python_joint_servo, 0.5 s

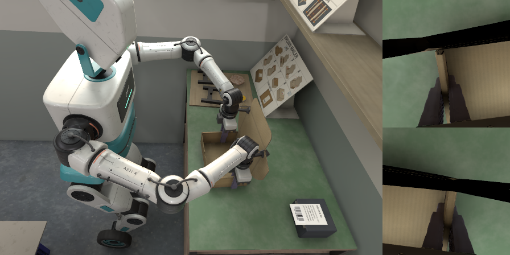R joints 81 23 -86 67 -98 86 -145, 573 -143 15, 2 1 -100, 16 -99 -1, 9. L joints 93 17 -104 74 -84 79 -115, 532 83 30, 0 1 -100, 16 -99 -1, 9. Torso joints 306. Base. Camera 371 -630 897, 1 66 -75, 100 5 6
right.servo_j([1.421, 0.393, -1.503, 1.166, -1.705, 1.504, -2.530])
right.gripper.move(0.009)
left.servo_j([1.629, 0.295, -1.808, 1.288, -1.460, 1.385, -2.006])
left.gripper.move(0.009)
torso.move(0.306)
base.move(0.000, 0.000, 0.000)

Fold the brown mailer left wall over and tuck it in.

right.servo_j([1.405, 0.384, -1.513, 1.126, -1.704, 1.504, -2.558])
right.gripper.move(0.005)
left.servo_j([1.623, 0.282, -1.803, 1.269, -1.457, 1.378, -2.010])
left.gripper.move(0.008)
torso.move(0.305)
base.move(0.000, 0.000, -0.001)
